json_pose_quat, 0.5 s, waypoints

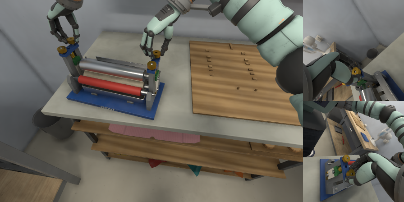R 582 -14 177, 3 5 -100, -42 91 3, 20, tips 12 22 105, 18 53 106, 4 55 105. L 662 255 177, 0 0 -100, -10 -100 0, 18, tips 13 -24 104, 18 -55 105, 3 -55 105. Base. Head 0 34. Camera 235 0 400, 62 0 -78, 0 -100 0
{"right": {"position": [0.582, -0.014, 0.177], "rotation": [0.021, -0.215, 0.976, 0.020], "gripper": 0.020, "thumb": [0.012, 0.022, 0.105], "index": [0.018, 0.053, 0.106], "middle": [0.004, 0.055, 0.105]}, "left": {"position": [0.662, 0.255, 0.177], "rotation": [0.002, -0.999, 0.049, -0.001], "gripper": 0.018, "thumb": [0.013, -0.024, 0.104], "index": [0.018, -0.055, 0.105], "middle": [0.003, -0.055, 0.105]}, "base": [0.000, 0.000, 0.000], "head": [0.000, 0.601]}

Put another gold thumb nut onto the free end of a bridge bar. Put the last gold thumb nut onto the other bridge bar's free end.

{"right": {"rotation": [0.024, 0.072, 0.997, 0.011], "gripper": 0.016, "thumb": [0.013, 0.024, 0.104], "index": [0.018, 0.050, 0.105], "middle": [0.004, 0.054, 0.105]}, "left": {"position": [0.661, 0.253, 0.176], "rotation": [0.002, -0.945, 0.327, -0.002], "gripper": 0.003, "thumb": [0.013, -0.033, 0.102], "index": [0.017, -0.049, 0.104], "middle": [0.004, -0.052, 0.104]}, "base": [-0.001, 0.001, 0.001]}
